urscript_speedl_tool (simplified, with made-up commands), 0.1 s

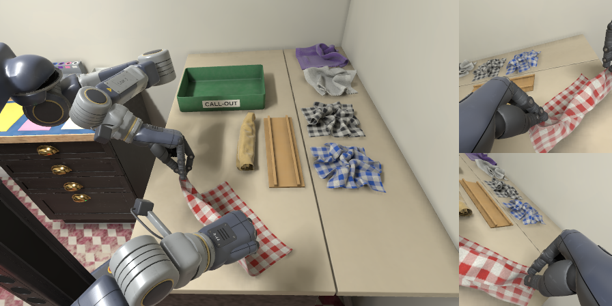R -20 511 283, 13 95 29, 82 -27 51, 0, tips 16 38 126, 16 52 126, 6 45 63, -10 43 55, -22 42 51. L -148 489 444, 25 92 -30, -94 16 -30, 0, tips 17 -53 123, 25 -50 126, 4 -55 125, -10 -43 55, -22 -42 50. Base. Camera 641, -5 70 72, 100 7 0

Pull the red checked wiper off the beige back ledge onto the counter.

right: speedl(in_tool([-0.015, -0.069, 0.040, 0.12, -0.02, 0.02]), a=5)
right: rq_move(255)
right: set_thumb([0.000, 0.000, 0.000])
right: set_index([0.000, 0.000, 0.000])
right: set_middle([0.000, 0.000, 0.000])
right: set_ring([0.000, 0.000, 0.000])
right: set_little([0.000, 0.000, 0.000])
left: speedl(in_tool([0.002, 0.054, 0.044, -0.17, 0.03, 0.02]), a=5)
left: rq_move(254)
left: set_thumb([0.000, 0.000, 0.000])
left: set_index([0.000, 0.000, 0.000])
left: set_middle([0.000, 0.000, 0.000])
left: set_ring([0.000, 0.000, 0.000])
left: set_little([0.000, 0.000, 0.000])
set_base([0.000, 0.000, 0.00])
